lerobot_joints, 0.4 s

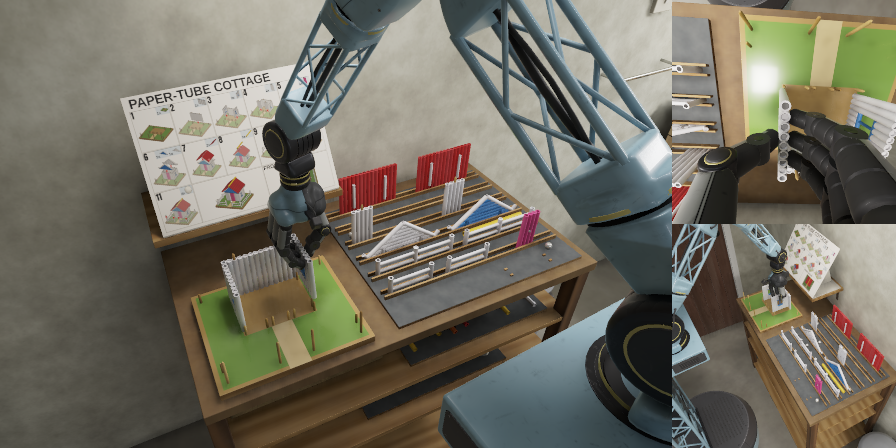R joints -16 42 0 104 1 34 -71, 694 194 157, 0 2 -100, 7 100 2, 6, tips 0 -17 176, 30 12 178, 0 13 178, -30 13 178. Torso joints 605. Base. Camera -77 489 870, 70 -35 -62, -47 -88 -3
{"j1.pos": -16.4, "j2.pos": 41.6, "j3.pos": 0.3, "j4.pos": 103.9, "j5.pos": 1.1, "j6.pos": 34.0, "j7.pos": -70.6, "grip.pos": 4, "thumb_x.pos": 0.0, "thumb_y.pos": -16.7, "thumb_z.pos": 175.7, "index_x.pos": 30.3, "index_y.pos": 12.4, "index_z.pos": 178.5, "middle_x.pos": 0.0, "middle_y.pos": 13.0, "middle_z.pos": 178.2, "ring_x.pos": -30.3, "ring_y.pos": 13.3, "ring_z.pos": 178.0, "t1.pos": 604.6, "forward.pos": 0.0, "left.pos": 0.0, "turn_left.pos": 0.0}

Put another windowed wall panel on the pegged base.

{"j1.pos": -15.1, "j2.pos": 42.6, "j3.pos": 1.2, "j4.pos": 102.9, "j5.pos": 1.9, "j6.pos": 33.7, "j7.pos": -71.3, "grip.pos": 0, "thumb_x.pos": 0.0, "thumb_y.pos": -3.3, "thumb_z.pos": 170.3, "index_x.pos": 30.3, "index_y.pos": 4.6, "index_z.pos": 175.6, "middle_x.pos": 0.0, "middle_y.pos": 6.2, "middle_z.pos": 175.9, "ring_x.pos": -30.3, "ring_y.pos": 6.3, "ring_z.pos": 175.1, "t1.pos": 604.6, "forward.pos": 0.2, "left.pos": 0.0, "turn_left.pos": 0.0}
